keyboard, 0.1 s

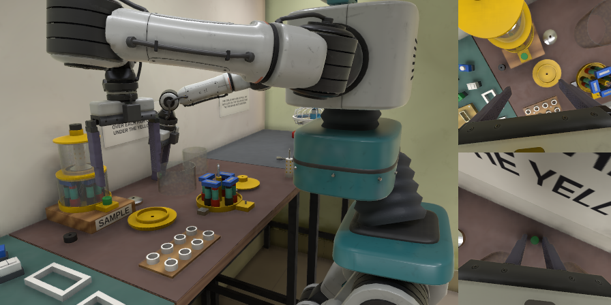R -248 351 1090, -22 97 6, 25 0 97, 41. L -231 229 726, 0 100 0, 70 0 72, 128. Base. Camera 367, -1 25 97, 100 2 0

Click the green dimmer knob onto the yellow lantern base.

R> x26
